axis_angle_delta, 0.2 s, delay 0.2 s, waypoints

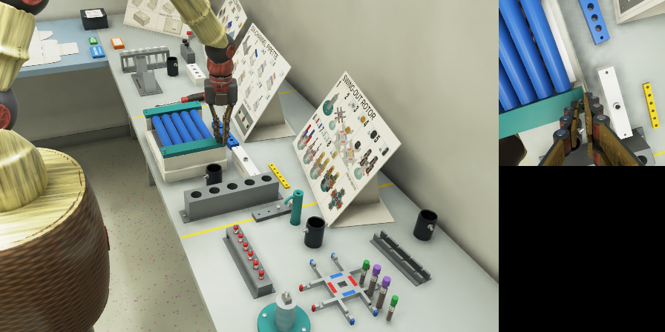R 580 293 124, 0 0 -100, 96 -26 0, 7. Base. Camera 205 -851 886, 31 75 -59, 93 -36 3

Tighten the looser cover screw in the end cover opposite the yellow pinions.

position: -0.1 0.2 0.0; rotation: 0.00 -0.01 -1.00 19.9; gripper: 0.0
base: 0.0 -0.1 0.0
